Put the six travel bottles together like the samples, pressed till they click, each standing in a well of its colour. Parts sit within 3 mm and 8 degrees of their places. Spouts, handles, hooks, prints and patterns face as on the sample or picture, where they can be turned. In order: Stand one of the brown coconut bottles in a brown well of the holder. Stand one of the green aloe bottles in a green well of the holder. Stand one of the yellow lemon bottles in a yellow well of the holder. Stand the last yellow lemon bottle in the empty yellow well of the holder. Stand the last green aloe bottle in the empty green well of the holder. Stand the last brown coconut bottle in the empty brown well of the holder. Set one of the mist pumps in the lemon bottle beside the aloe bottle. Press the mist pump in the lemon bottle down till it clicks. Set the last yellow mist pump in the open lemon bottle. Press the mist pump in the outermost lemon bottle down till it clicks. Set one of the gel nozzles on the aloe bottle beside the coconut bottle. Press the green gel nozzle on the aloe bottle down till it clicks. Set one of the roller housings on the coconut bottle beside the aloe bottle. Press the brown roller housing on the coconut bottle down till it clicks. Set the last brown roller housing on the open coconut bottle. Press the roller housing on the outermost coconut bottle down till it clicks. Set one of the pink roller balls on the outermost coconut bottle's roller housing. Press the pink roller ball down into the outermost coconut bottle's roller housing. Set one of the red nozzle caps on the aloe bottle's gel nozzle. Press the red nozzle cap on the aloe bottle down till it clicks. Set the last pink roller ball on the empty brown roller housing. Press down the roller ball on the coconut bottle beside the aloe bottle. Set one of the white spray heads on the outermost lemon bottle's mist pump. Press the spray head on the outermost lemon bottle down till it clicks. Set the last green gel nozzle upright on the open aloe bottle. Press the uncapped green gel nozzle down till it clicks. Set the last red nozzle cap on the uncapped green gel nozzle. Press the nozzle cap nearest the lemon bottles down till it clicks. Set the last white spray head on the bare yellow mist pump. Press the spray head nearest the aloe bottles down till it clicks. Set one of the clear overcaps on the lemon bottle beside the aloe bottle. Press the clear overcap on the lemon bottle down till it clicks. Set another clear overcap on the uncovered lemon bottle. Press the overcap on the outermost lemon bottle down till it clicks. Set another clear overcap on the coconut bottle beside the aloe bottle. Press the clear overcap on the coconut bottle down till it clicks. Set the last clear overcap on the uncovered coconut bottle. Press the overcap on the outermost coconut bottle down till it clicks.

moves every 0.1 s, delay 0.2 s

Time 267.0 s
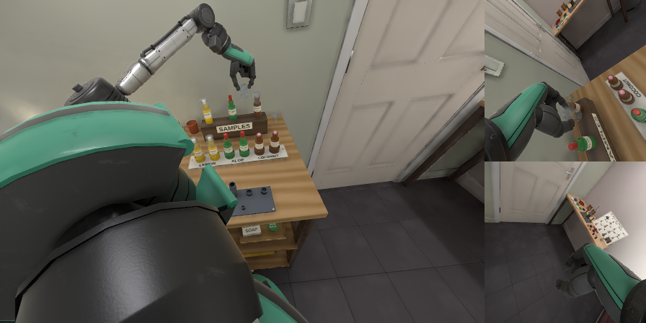C545 R621548202500600500572501569010t515529625i515565625m506543574r490540566l479539559e566541121 L497559399496599516403500477014t515474625i515435625m507456565r490458557l478459552e420536332 E557542

L515529460
L513528465499501500500
L511526473
L508521482500501499500
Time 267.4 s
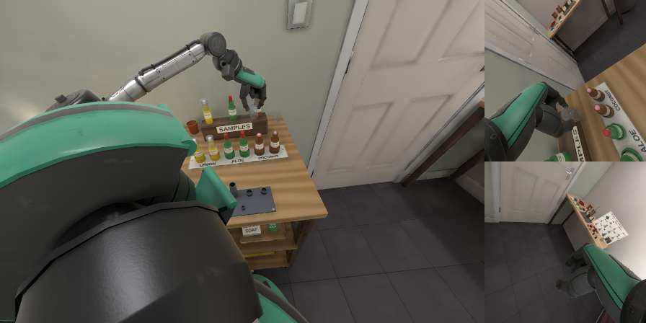C545 R621549202500600500572501569010t515529625i515565625m506543574r490540566l479539559e566541121 L505572380496599516402500478014t515474625i515435625m507456565r490458557l478459552e414537326 E557542

L504514489
L501506495
hold
hold
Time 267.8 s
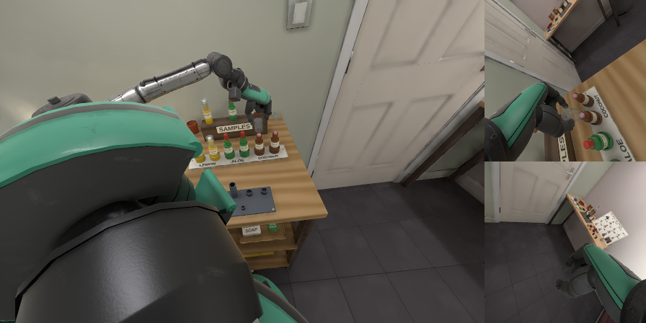C545 R621548202500600500572501569010t515529625i515565625m506543574r490540566l479539559e566541121 L506577376497599516402500479014t515474625i515435625m507456565r490458557l478459552e412537324 E557542

L501503501499500502500
L502506501498501503500
L501510500
L500513500
